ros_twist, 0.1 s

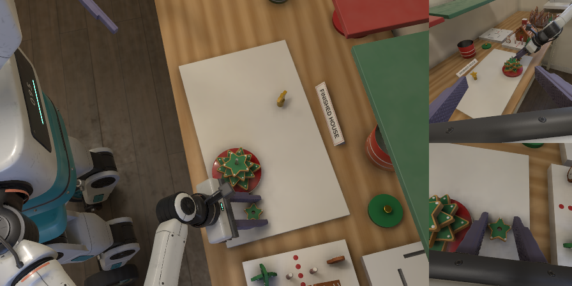R 504 -286 887, 66 -6 -75, -10 -100 0, 47. L 388 152 1158, 42 -81 -40, -88 -47 4, 128. Base. Camera 370 -495 1964, 8 35 -93, 94 -33 -4

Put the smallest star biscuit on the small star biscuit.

right_twist: {linear: {x: 0.000, y: 0.000, z: 0.010}, angular: {x: 0.00, y: 0.00, z: 0.00}}
right_gripper: {position: 0.044}
left_twist: {linear: {x: 0.000, y: 0.000, z: 0.000}, angular: {x: 0.00, y: 0.00, z: 0.00}}
left_gripper: {position: 0.128}
cmd_vel: {linear: {x: 0.000, y: 0.000}, angular: {z: 0.00}}
